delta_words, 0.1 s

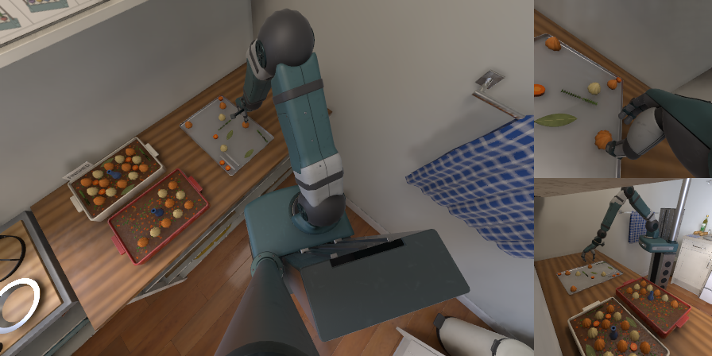R -116 711 605, -2 100 0, -40 -1 92, 46, tips 15 16 124, 21 77 125, 4 78 125. Base. Camera 790, 0 93 36, 100 0 0

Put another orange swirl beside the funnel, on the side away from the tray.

R right 1 down 4 tipaway 0 open 1t500500500i500500500m500500500 B500500500
